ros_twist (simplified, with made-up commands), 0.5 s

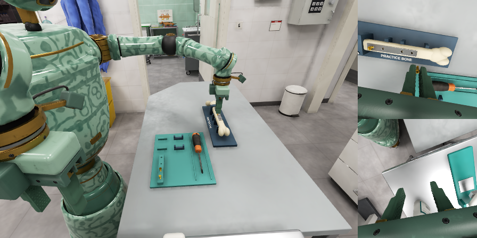R 410 -322 1101, 0 -1 -100, 98 21 0, 51. L 590 263 960, -2 0 -100, 25 -97 0, 8. Base. Camera 634 -413 1345, -26 80 -54, 95 29 -3

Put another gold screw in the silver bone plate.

right_twist: {linear: {x: 0.000, y: 0.000, z: 0.000}, angular: {x: 0.00, y: 0.00, z: 0.00}}
right_gripper: {position: 0.051}
left_twist: {linear: {x: 0.023, y: 0.037, z: -0.041}, angular: {x: 0.01, y: 0.00, z: 0.12}}
left_gripper: {position: 0.006}
cmd_vel: {linear: {x: 0.000, y: 0.000}, angular: {z: 0.000}}
